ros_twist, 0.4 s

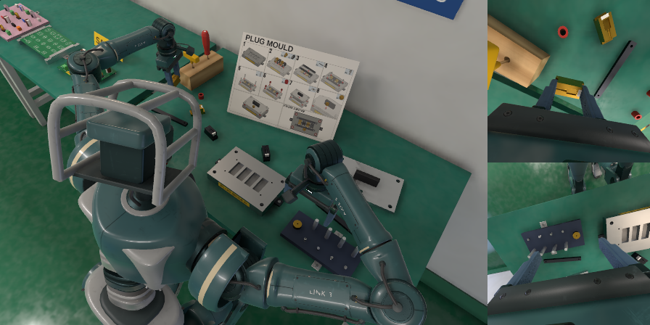R 311 -250 185, 0 0 -100, 0 100 0, 110. L 516 476 96, 3 -1 -100, -95 -30 -3, 44. Base. Camera -147 -395 944, 48 38 -79, 63 -77 2

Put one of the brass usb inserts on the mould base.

right_twist: {linear: {x: 0.000, y: 0.000, z: 0.000}, angular: {x: 0.00, y: 0.00, z: 0.00}}
right_gripper: {position: 0.110}
left_twist: {linear: {x: -0.073, y: -0.223, z: 0.115}, angular: {x: 0.02, y: 0.00, z: -0.14}}
left_gripper: {position: 0.034}
cmd_vel: {linear: {x: 0.000, y: 0.000}, angular: {z: 0.000}}
